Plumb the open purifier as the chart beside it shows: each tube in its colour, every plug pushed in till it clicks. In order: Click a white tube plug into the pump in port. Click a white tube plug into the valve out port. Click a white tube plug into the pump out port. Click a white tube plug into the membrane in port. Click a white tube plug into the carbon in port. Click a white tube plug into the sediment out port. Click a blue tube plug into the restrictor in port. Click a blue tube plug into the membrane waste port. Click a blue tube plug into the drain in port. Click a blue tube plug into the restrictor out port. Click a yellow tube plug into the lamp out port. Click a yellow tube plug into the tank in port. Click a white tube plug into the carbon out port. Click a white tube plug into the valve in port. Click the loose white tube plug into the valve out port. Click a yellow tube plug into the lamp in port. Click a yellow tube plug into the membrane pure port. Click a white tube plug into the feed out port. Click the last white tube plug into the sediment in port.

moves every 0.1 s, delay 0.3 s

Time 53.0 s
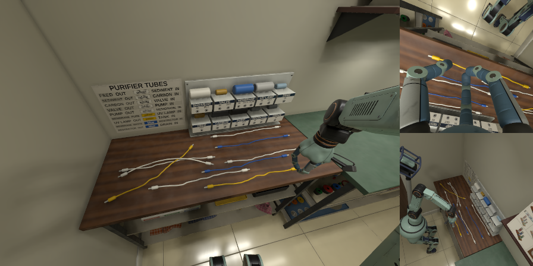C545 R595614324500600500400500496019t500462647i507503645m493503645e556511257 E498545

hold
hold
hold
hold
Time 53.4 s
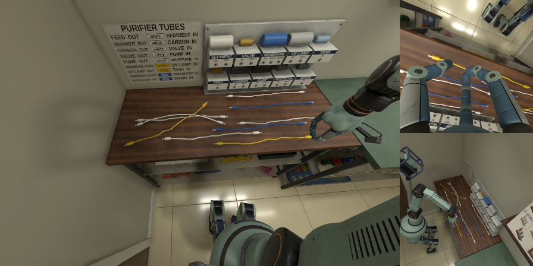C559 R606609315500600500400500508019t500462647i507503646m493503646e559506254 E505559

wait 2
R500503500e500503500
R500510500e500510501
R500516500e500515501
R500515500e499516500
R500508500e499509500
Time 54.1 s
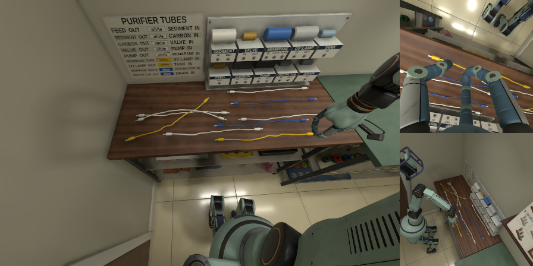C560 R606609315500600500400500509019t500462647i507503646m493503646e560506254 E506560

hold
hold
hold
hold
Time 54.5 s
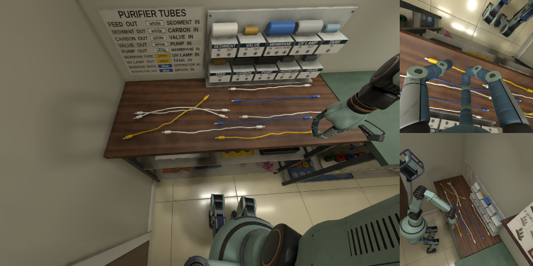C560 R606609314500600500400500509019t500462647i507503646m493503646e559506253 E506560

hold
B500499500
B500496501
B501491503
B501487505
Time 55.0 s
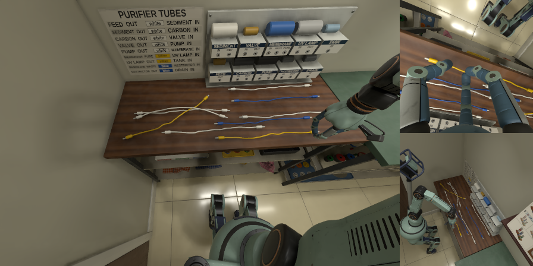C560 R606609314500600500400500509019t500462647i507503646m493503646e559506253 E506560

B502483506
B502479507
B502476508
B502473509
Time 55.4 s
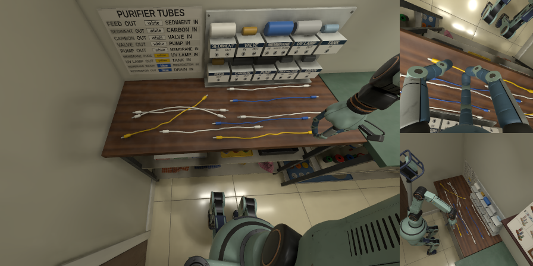C560 R606609314500600500400500509019t500462647i507503646m493503646e558506253 E506560

B503470510
B503468511
B504466512
B504463512
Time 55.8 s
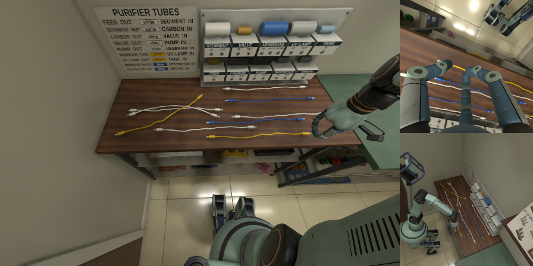C560 R606609314500600500400500509019t500462647i507503646m493503646e558506253 E506560

B504462513
B503462513
B503462513
B504462513
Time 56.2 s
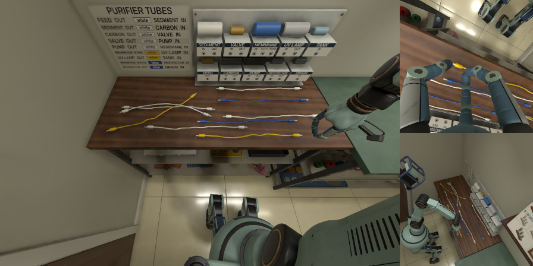C560 R606609314500600500400500509019t500462647i507503646m493503646e557506253 E506560

B504463513
B504464512
B503467511
B503469511
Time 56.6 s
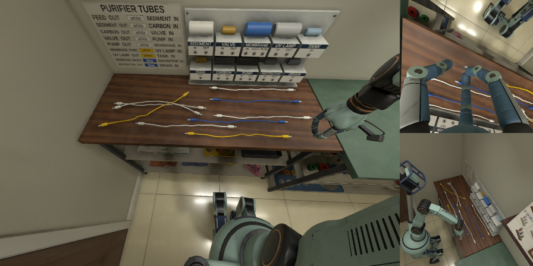C560 R606609314500600500400500509019t500462647i507503646m493503646e557506253 E506560

B503470510
B503473509
B502477508
B501481506
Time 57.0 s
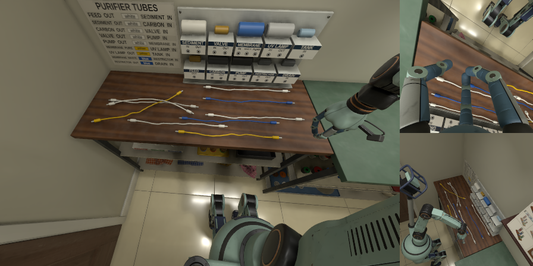C560 R606609314500600500400500509019t500462647i507503646m493503646e558506253 E506560

B501485505
B501489504
B501493502
hold
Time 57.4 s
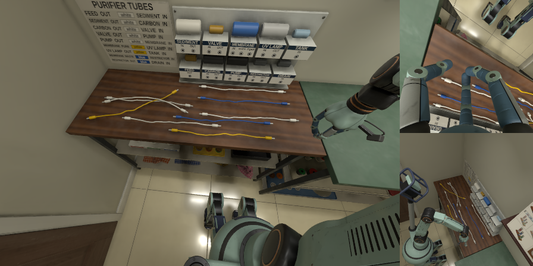C560 R606609314500600500400500509019t500462647i507503646m493503646e559506253 E506560

hold
hold
R476503509501491501500
R453506518501481503500
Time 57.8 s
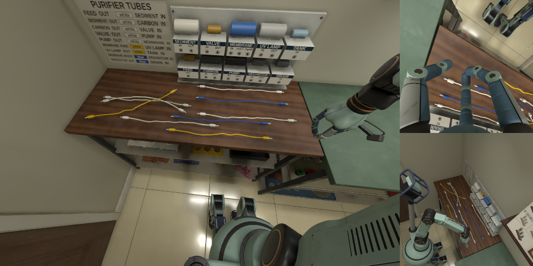C560 R606609314500600500400500509019t500462647i507503646m493503646e559506253 E506560

R442506522501477503500
R443506523502477504500
R444506522502477504500
R445507522502478504500
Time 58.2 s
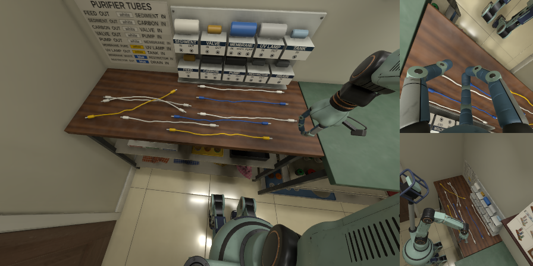C560 R593610319498600501400498491019t500462647i507503646m493503645e558505253 E506560

R444507522502478505500
R444507522502477505500
R444506523502477504500
R444506523502477504500
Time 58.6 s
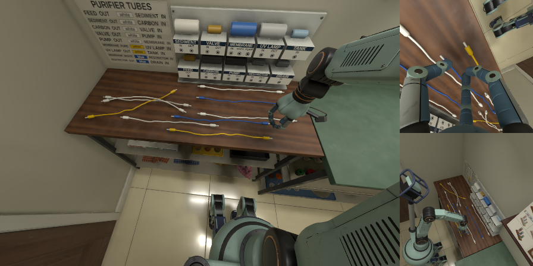C560 R569613328493600501409494458019t500462647i507503646m493503645e555506255 E506560

R445507523502477505500
R445507523502477505500
R445507523502478504500
R444507523502478504500
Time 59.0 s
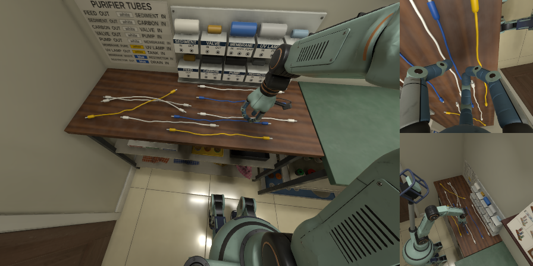C560 R545616338488599500429491430019t500462647i507503646m493503646e552509262 E506560

R446508523502478505500
R448511522502478505500
R457520518502480504500
R469527512502484503500
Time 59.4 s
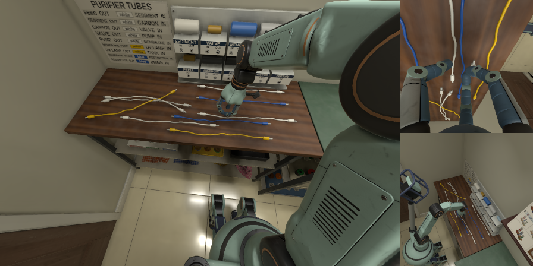C560 R521619347483598497457490411019t500462647i507503646m493503645e547514273 E506560

R484520506501491502500
hold
R500500500501500501500
hold
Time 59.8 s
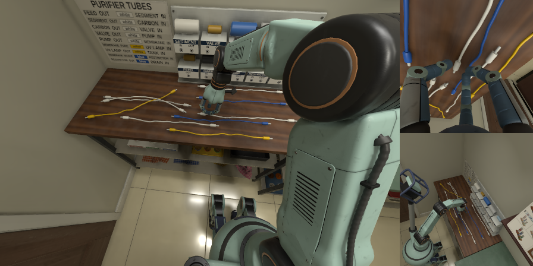C560 R504628353480598493483490402019t500462647i507503646m493503646e540523284 E506560

hold
R495510500500497500500t500498495i497499490m503499490
R492519499500494500500t500499494i497499487m503499487
R493520500500494501500
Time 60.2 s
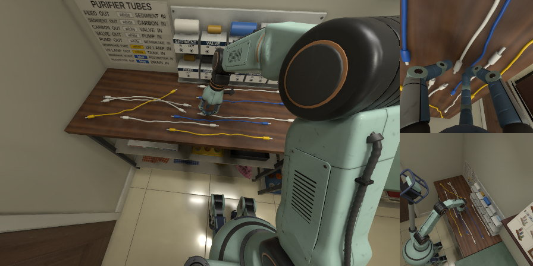C560 R504628353479598494483490402019t500462647i507503646m493503645e539524285 E506560

R497516500500496501500t500503494
R499513500t500504494
R500512500
R500510499t500503496
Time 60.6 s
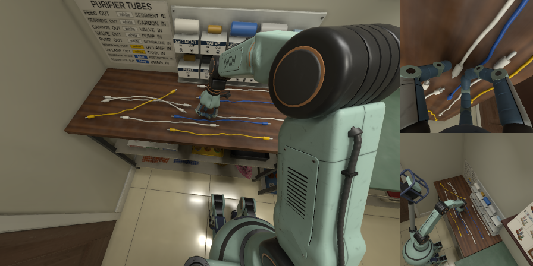C560 R502635353479597492490490401019t500462641i506502635m494502635e537527288 E506560

R500509499t500504498
Rt500505499
Rt500503501
hold
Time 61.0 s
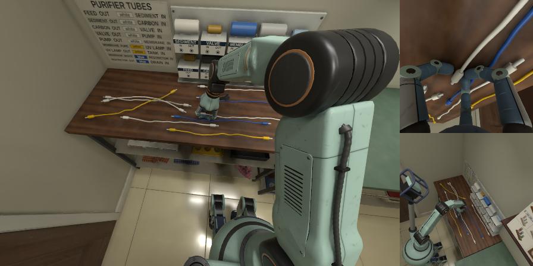C560 R501639354479597493491491401015t500467632i507502634m493502634e537528290 E506560

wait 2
Rt500496503i499501500
Rt500502501i490496493m511495492
Rt500509497i483492484m519491482
Rt500515494i477489477m524488475
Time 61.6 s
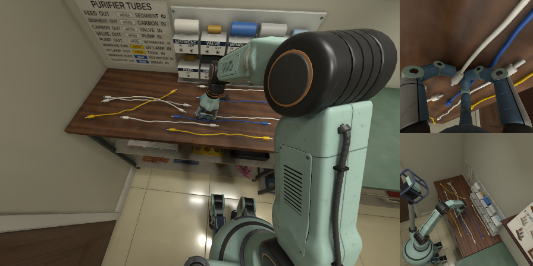C560 R501639354479598493491491401011t500472631i506502633m493502634e537529290 E506560

Ri478491478m523490477
hold
Rt500511495
R501501499499501500500
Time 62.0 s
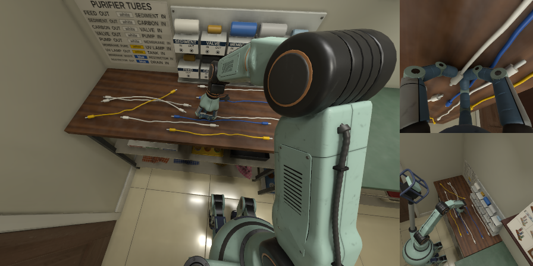C560 R501639354479598493491491401008t500475630i505499631m495499632e537529290 E506560

R503488501499504500500
R507475504500509500500
R514474511502518500500t500508497i482493484m519493483
R521481515503527500500t500506498i483494487m517494486
R524488518504531500500t500507497i482494485m518493484
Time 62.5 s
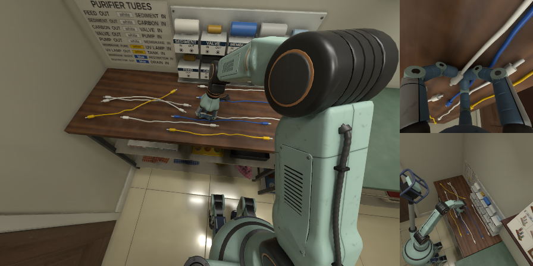C560 R502638353479597493489490401008t500475631i505499631m495499632e537528289 E506560

R524492518504532500500t500509495i481493482m520492481
R523496518504532500500t500511494i479492480m522491479
R523498518504531500500t500512493i478491478m523491477
R523500517504531500500t500512494
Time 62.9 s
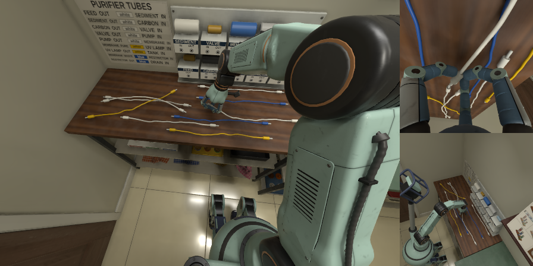C560 R509629360478597505455494411008t500474631i505499632m495499632e541523285 E506560

R523501518504531500500
R523501522504532499500
R522502527504531499500m523491478
R518503535504525500500t500510495i480492481m521492480
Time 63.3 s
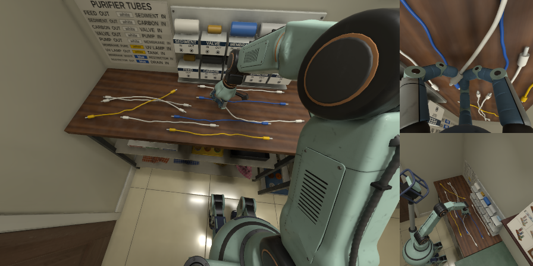C560 R520628368483597519419498441008t500475631i505499632m495499632e544522283 E506560

R512503542503518500500t500512494i478491479m523491478
R507502540502511500500
R504501533
R502500518i478491478
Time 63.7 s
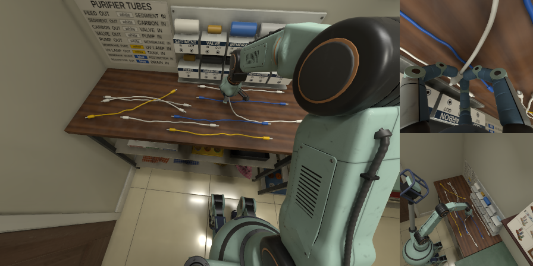C560 R529629381494595530402500480008t500475631i505499632m495499632e545525288 E506560

R501500506t500510495i480492481m521492480
Rt500508496i481493483m520493482
Rt500506497i484494486m518494485
R500500500500501500500
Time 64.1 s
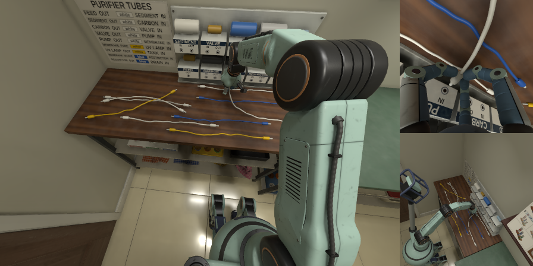C560 R531629394497595531400500490008t500475631i505499632m495499632e544534296 E506560

R500499502
R500498504501500500500
R501498505
R501497505
